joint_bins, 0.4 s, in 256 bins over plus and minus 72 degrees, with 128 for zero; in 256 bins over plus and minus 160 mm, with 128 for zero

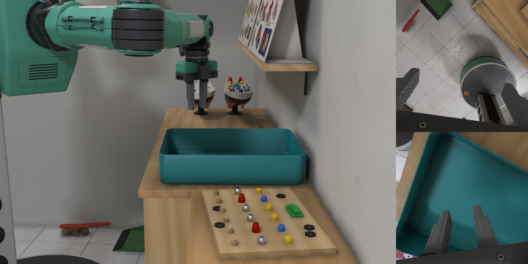R joints 115 89 -117 131 -91 88 -50, 388 -416 170, 1 1 -100, 100 3 1, 29. L joints 142 53 -125 94 120 -98 33, 551 372 437, 0 0 -100, 0 -100 0, 110. Torso joints 610. Base. Camera -349 -1545 431, 53 81 -24, 84 -55 0

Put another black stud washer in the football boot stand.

128 160 132 121 119 138 87 66 128 128 128 128 128 128 128 255 128 128 128 128
